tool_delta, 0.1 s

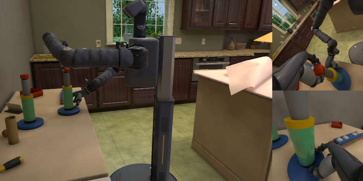R -429 512 1408, -31 81 -50, -90 -8 44, 55, tips 21 17 124, 24 89 126, 9 86 123, -10 41 64, -22 40 58. L -445 253 1372, -1 100 1, -42 0 -91, 35, tips 16 -22 124, 24 -71 125, 7 -71 125, -10 -43 56, -22 -41 51. Base. Camera 546, 0 27 96, 100 -2 0

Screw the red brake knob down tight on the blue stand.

R490495513503498501514t493487500i500499500m497502502r500500499l501500499 L497501501500501500485t499480495i498510498m500509497r500500500l500500500 B500500500
